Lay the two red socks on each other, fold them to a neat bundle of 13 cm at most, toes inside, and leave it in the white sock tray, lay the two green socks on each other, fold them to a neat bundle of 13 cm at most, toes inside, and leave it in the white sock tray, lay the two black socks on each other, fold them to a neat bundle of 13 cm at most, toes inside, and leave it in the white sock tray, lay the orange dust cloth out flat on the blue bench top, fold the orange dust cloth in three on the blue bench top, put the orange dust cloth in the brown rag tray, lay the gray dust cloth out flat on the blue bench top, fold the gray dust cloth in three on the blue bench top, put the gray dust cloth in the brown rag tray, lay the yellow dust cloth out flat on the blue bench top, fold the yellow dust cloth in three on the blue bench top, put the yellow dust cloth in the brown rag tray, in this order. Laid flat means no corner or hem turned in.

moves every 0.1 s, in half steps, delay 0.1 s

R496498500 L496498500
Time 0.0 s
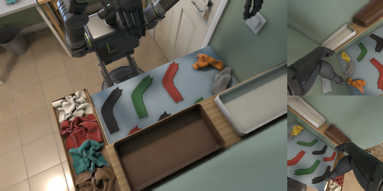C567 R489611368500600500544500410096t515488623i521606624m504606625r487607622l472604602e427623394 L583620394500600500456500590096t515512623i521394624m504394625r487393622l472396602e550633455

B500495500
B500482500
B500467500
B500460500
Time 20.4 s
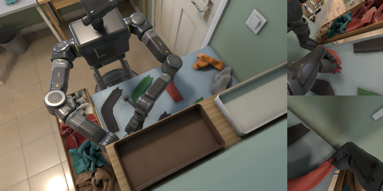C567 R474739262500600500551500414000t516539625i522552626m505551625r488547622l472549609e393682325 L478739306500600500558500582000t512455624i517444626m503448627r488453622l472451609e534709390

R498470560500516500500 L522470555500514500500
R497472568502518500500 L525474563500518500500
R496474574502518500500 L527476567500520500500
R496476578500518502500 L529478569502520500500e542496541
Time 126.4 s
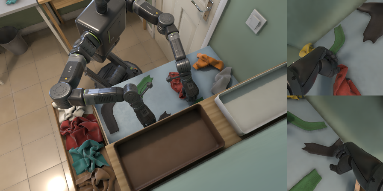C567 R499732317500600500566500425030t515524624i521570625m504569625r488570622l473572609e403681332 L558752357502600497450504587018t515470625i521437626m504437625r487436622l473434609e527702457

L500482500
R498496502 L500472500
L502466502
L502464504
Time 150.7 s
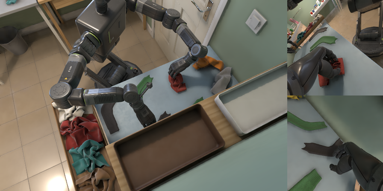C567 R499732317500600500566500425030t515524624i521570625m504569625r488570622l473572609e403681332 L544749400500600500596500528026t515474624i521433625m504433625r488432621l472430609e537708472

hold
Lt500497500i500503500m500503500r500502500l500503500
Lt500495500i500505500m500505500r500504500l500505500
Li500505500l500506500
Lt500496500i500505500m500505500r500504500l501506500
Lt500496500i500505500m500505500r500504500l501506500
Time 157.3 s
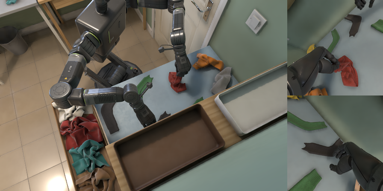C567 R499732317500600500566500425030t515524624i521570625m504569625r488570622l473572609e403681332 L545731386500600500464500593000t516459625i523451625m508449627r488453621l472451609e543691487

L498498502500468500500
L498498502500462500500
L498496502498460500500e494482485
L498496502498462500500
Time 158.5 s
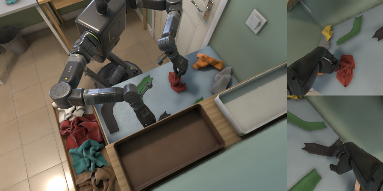C567 R499732317500600500566500425030t515524624i521570625m504569625r488570622l473572609e403681332 L544731386500600500414500551000t516459625i523451625m508449628r488453621l472451609e539686478

L500500504500482500500e492492485
L498500504500484500500
L497498506500488500500
L497502508500490500500
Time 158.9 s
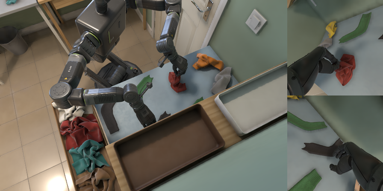C567 R499732317500600500566500425030t515524624i521570625m504569625r488570622l473572609e403681332 L544731387500600500408500539000t516459625i523451625m508449628r488453621l472451609e537685475

L497504512500492500500
L494508517500492500500
L493514523500494500500
L493518527500494500500
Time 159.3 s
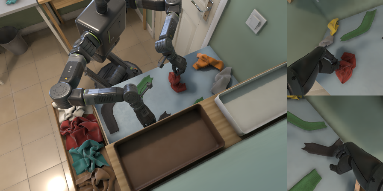C567 R499732317500600500566500425030t515524624i521570625m504569625r488570622l473572609e403681332 L543733389500600500406500535000t516459625i523451625m508449628r488453621l472451609e538685476

L493522529
L493522527
L493522525
L493520523
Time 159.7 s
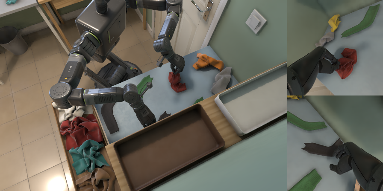C567 R499732317500600500566500425030t515524624i521570625m504569625r488570622l473572609e403681332 L542737394500600500406500533000t516459625i523451625m508449628r488453621l472451609e540688479

L496520522
L496522520500502500500
L496524520500506500500
L496524520500508500500
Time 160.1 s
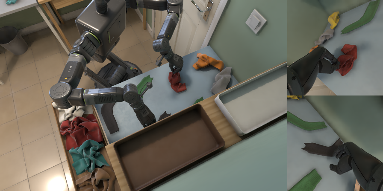C567 R499732317500600500566500425030t515524624i521570625m504569625r488570622l473572609e403681332 L541742398500600500406500534000t516459625i523451625m508449628r488453621l472451609e541690482

L496522518500508500500e506506517
L497518514500506500500
L499514510500506500500
L499510508
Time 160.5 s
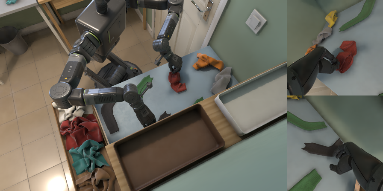C567 R499732317500600500566500425030t515524624i521570625m504569625r488570622l473572609e403681332 L541747401500600500408500539000t516459625i523451625m508449628r488453621l472451609e543692486

L499506506500504500500
hold
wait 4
L500500502
L500504502
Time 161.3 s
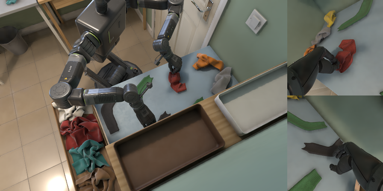C567 R499732317500600500566500425030t515524624i521570625m504569625r488570622l473572609e403681332 L541748401500600500409500541000t516459625i523451625m508449628r488453621l472451609e543693487

L500506502
L500504504
L500504504
L500504502
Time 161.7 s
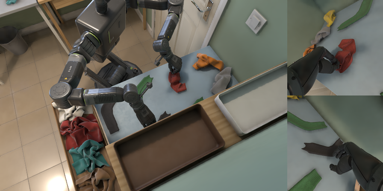C567 R499732317500600500566500425030t515524624i521570625m504569625r488570622l473572609e403681332 L541749401500600500409500541000t516459625i523451625m508449628r488453621l472451609e543693487

hold
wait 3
Lt503469485r500499500
Lt502480491i497509496m496507495r499494501l499495501
Lt500499497i499493500m496495497r499487501l499489501
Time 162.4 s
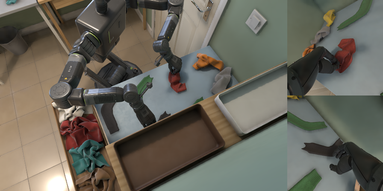C567 R499732317500600500566500425030t515524624i521570625m504569625r488570622l473572609e403681332 L541750401500600500409500541000t516459625i523451625m508449628r488453621l472451609e543694487

Lt500512499i499485500m498488498r500484501l500485501
Lt501514500i499485499m499489499r501490500l500488500
Lt500514502i499487500m499489500r500492499
Lt500506501i499495500m499495500l501495499
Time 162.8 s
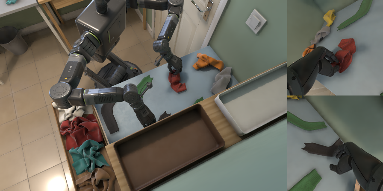C567 R499732317500600500566500425030t515524624i521570625m504569625r488570622l473572609e403681332 L541750401500600500409500541017t515469624i521436625m504437625r488438622l472436610e543694487

Lt500501500i500500501m500498500
Lt500499500i500502500l501498500
Li500501500
hold
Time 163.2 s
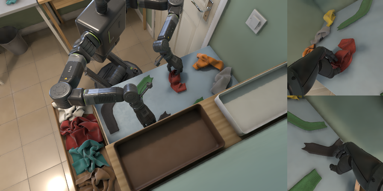C567 R499732317500600500566500425030t515524624i521570625m504569625r488570622l473572609e403681332 L541750401500600500409500541022t515472625i521435625m504434625r487434621l473432609e543694487

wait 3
L500490504
L498480504500502500500
L498470504498504500500
L498466504500506500500
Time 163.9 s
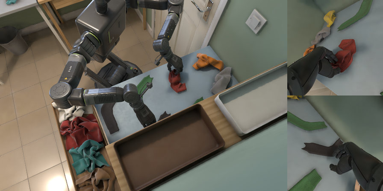C567 R499732317500600500566500425030t515524624i521570625m504569625r488570622l473572609e403681332 L541747401500600500409500542022t515472625i521435625m504434625r487434621l473432609e543693487

L500466504500508500500
L500468502500510500500
L500478502500510500500
L498486502500512500500
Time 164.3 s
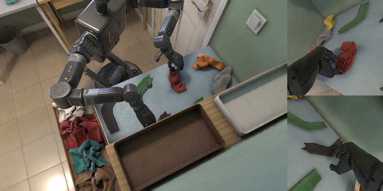C567 R499732317500600500566500425030t515524624i521570625m504569625r488570622l473572609e403681332 L541742401500600500411500546022t515472625i521435625m504434625r487434621l473432609e543691489

L500494502500514500500
L502496500498514500500
L504496498498516500500e503496512
L504496496500518500500
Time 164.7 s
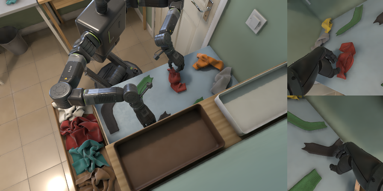C567 R499732317500600500566500425030t515524624i521570625m504569625r488570622l473572609e403681332 L541741401501600500416501554022t515472625i521435625m504434625r487434621l473432609e544690491

L506496497500520500500
L509496495500520500500
L509498495500522500500
L509498493500524500500
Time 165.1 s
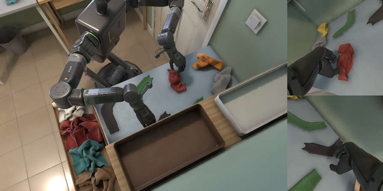C567 R499732317500600500566500425030t515524624i521570625m504569625r488570622l473572609e403681332 L543741400501600500424500565022t515472625i521435625m504434625r487434621l473432609e544690493

L511498491500526500500
L513496489498528500500
L515496488498530500500
L515496488500530500500
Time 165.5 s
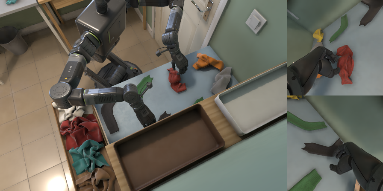C567 R499732317500600500566500425030t515524624i521570625m504569625r488570622l473572609e403681332 L545740397501600500438500578022t515472625i521435625m504434625r487434621l473432609e545691495

L516496486500532500500
L516498486500534500500
L518498484498536500500e500508498
L520498484498538500500e499508492
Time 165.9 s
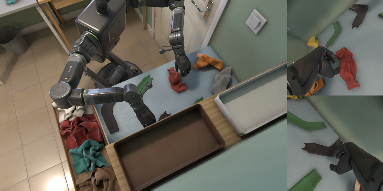C567 R499732317500600500566500425030t515524624i521570625m504569625r488570622l473572609e403681332 L548740394501600500457500590022t515472625i521435625m504434625r487434621l473432609e545693495

L522496482500538500500
L520496482500540500500
L520498482500538500500
L518500484498536500500
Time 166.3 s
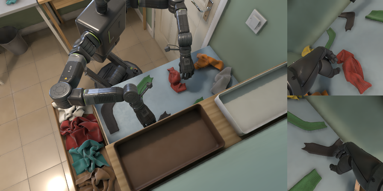C567 R499732317500600500566500425030t515524624i521570625m504569625r488570622l473572609e403681332 L552740390500600500483500598022t515472625i521435625m504434625r487434621l473432609e544695492

L515498488498528500500
L509498493498522500500
L506496499
hold
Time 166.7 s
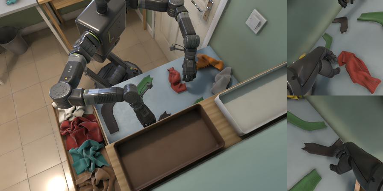C567 R499732317500600500566500425030t515524624i521570625m504569625r488570622l473572609e403681332 L555740387500600499501501600022t515472625i521435625m504434625r487434621l473432609e543699488

L500498502
L498498502500500500500
hold
L491498505500496500500t500501500i500499500m500499500r500499500l500499500
L481500510500490500500
L466500514500482500500
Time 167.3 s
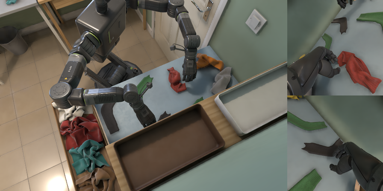C567 R499732317500600500566500425030t515524624i521570625m504569625r488570622l473572609e403681332 L555740387500600500500500600023t515472625i521434625m504434625r487434621l473432609e544699489

L454502517500474500500e506480523
L454504517500474500500e504478521
L462508514500480500500
L477510510500488500500
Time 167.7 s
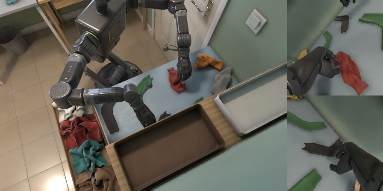C567 R499732317500600500566500425030t515524624i521570625m504569625r488570622l473572609e403681332 L547741390500600500486500599024t515473625i521434625m504433625r487433621l472431609e544696492

L487512507
L491514505
L493516505
L494518503
